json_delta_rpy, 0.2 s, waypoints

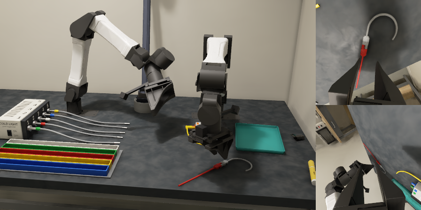R 321 57 125, 81 31 -50, -55 12 -82, 32. L 488 273 57, 3 4 -100, 73 68 5, 38. Camera 1440 141 575, -93 -6 -36, -6 100 0

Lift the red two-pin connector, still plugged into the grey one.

{"left": {"position": {"x": -1.2, "y": 0.2, "z": -1.9}, "rotation": {"roll": 0.0, "pitch": 0.3, "yaw": -0.1}}}
